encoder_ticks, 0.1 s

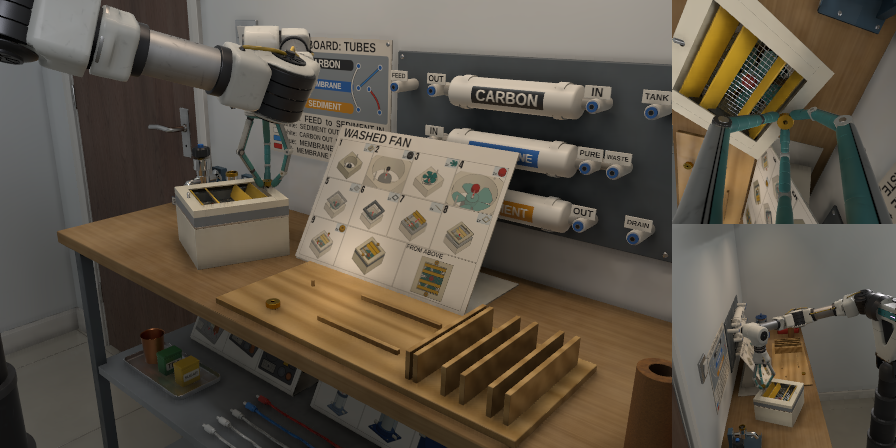R joints 65 41 -59 77 -112 99 -118, 602 -239 142, 0 0 -100, 83 -55 0, 20, tips 0 -15 199, 16 8 199, -13 9 199. Torso joints 478. Base. Camera -600 -951 513, 86 39 -32, 41 -91 -1
2790,2518,1380,2921,775,3174,707,20,0,-15,199,16,8,199,-13,9,199,478,0,0,2048

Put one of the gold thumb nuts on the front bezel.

2768,2505,1419,2919,750,3191,1098,5,0,-7,197,2,0,194,0,2,194,478,0,0,2048
